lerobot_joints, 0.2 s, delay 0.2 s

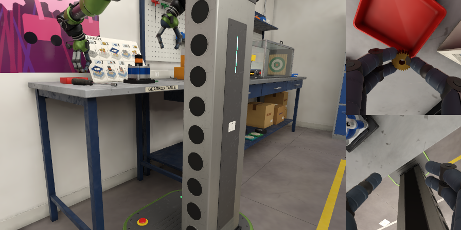R joints 2 -35 136 35 -81 119, 278 -165 1044, 0 0 -100, -50 -87 0, 60, tips 0 -39 146, 12 38 146, -12 38 147. L joints 0 13 71 39 -70 106, 571 158 921, -1 0 -100, 42 -91 0, 16, tips 0 17 144, 12 -16 146, -12 -16 146. Torso joints 827. Base. Camera -521 670 918, 67 -72 -20, -73 -68 1
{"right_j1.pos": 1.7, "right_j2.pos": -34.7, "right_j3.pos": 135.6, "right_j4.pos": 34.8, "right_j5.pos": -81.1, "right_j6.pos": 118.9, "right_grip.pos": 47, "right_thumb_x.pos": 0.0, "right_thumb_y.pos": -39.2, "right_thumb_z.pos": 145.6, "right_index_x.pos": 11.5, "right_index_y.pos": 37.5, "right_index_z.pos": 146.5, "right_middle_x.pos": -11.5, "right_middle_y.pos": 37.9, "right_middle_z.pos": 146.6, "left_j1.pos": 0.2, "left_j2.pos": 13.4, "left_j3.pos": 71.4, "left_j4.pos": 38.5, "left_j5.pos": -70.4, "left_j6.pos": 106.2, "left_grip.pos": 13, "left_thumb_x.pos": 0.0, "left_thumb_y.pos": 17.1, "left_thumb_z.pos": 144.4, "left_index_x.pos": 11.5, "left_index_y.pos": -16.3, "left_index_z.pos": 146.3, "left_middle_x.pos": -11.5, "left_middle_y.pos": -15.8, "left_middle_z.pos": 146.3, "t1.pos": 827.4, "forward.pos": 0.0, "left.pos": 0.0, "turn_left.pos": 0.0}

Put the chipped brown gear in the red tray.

{"right_j1.pos": 1.7, "right_j2.pos": -34.8, "right_j3.pos": 135.7, "right_j4.pos": 34.8, "right_j5.pos": -81.1, "right_j6.pos": 118.9, "right_grip.pos": 47, "right_thumb_x.pos": 0.0, "right_thumb_y.pos": -38.6, "right_thumb_z.pos": 145.9, "right_index_x.pos": 11.5, "right_index_y.pos": 37.2, "right_index_z.pos": 146.6, "right_middle_x.pos": -11.5, "right_middle_y.pos": 38.4, "right_middle_z.pos": 146.5, "left_j1.pos": 3.0, "left_j2.pos": 21.5, "left_j3.pos": 59.7, "left_j4.pos": 39.0, "left_j5.pos": -66.4, "left_j6.pos": 105.3, "left_grip.pos": 1, "left_thumb_x.pos": 0.0, "left_thumb_y.pos": 2.8, "left_thumb_z.pos": 138.7, "left_index_x.pos": 11.5, "left_index_y.pos": -4.8, "left_index_z.pos": 141.7, "left_middle_x.pos": -11.5, "left_middle_y.pos": -3.5, "left_middle_z.pos": 141.8, "t1.pos": 827.4, "forward.pos": 0.0, "left.pos": 0.0, "turn_left.pos": 0.0}
